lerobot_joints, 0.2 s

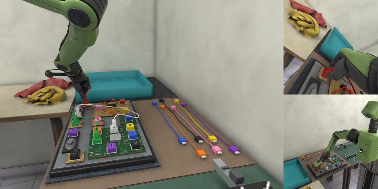R joints -44 67 116 -42 65, 330 -433 74, 3 -21 -98, 99 -14 6, 5, tips 13 33 125, 16 62 127, 6 43 70, -10 40 61. Torso joints 771. Base. Camera -525 -492 359, 92 -23 -32, -25 -97 -1
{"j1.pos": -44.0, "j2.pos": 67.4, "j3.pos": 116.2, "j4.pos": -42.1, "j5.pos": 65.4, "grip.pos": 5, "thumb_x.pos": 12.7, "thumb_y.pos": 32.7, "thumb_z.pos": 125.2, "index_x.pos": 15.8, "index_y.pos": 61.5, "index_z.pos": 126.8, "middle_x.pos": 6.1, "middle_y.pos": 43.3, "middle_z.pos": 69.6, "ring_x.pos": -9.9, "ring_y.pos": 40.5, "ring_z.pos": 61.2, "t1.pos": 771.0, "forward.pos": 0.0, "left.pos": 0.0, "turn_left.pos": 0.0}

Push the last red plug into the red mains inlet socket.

{"j1.pos": -43.6, "j2.pos": 66.9, "j3.pos": 116.2, "j4.pos": -41.9, "j5.pos": 63.1, "grip.pos": 0, "thumb_x.pos": 16.4, "thumb_y.pos": 55.7, "thumb_z.pos": 117.6, "index_x.pos": 19.1, "index_y.pos": 38.8, "index_z.pos": 118.7, "middle_x.pos": 6.1, "middle_y.pos": 43.3, "middle_z.pos": 67.2, "ring_x.pos": -9.9, "ring_y.pos": 40.5, "ring_z.pos": 58.8, "t1.pos": 770.9, "forward.pos": 0.0, "left.pos": 0.0, "turn_left.pos": 0.0}
